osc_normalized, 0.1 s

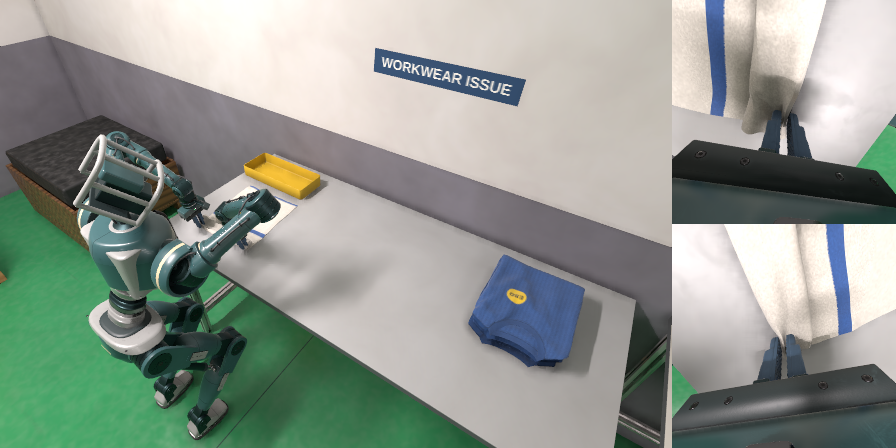R 367 -105 822, 21 -1 -98, 98 -1 21, 9. L 355 146 820, 14 0 -99, -99 0 -14, 10. Base. Camera -340 -1067 1923, 62 43 -66, 58 -82 0

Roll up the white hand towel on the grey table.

[0.000, 0.002, 0.002, 0.000, 0.000, 0.000, 0.90, 0.000, 0.000, 0.000, 0.000, 0.000, 0.000, 0.86, 0.000, 0.000, 0.000]
